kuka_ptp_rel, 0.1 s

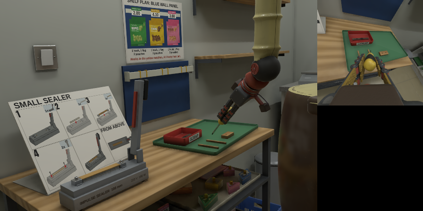R joints 5 7 64 105 1 -47 -24, 562 -48 146, 76 -8 -64, 17 -94 31, 32. Torso joints 354. Camera -318 636 380, 90 -41 -17, -42 -90 -5

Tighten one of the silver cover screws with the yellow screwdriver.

PTP_REL {A1 -1.97, A2 -1.22, A3 0.61, A4 2.06, A5 -0.04, A6 -1.08, A7 -0.46}
GRIP(22.5)
